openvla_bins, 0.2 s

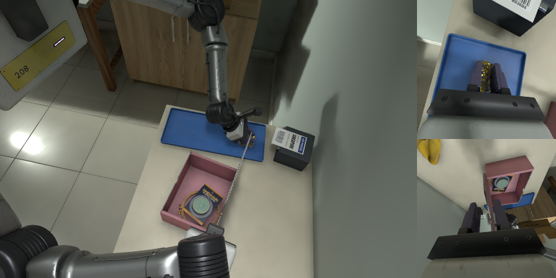R 3 225 565, 6 23 97, -93 -34 14, 30. L 152 -5 993, 66 47 59, -11 84 -54, 20. Base. Camera 856, 7 -53 -85

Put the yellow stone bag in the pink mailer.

128 128 128 128 128 128 80 128 128 128 129 128 128 26 128 128 128
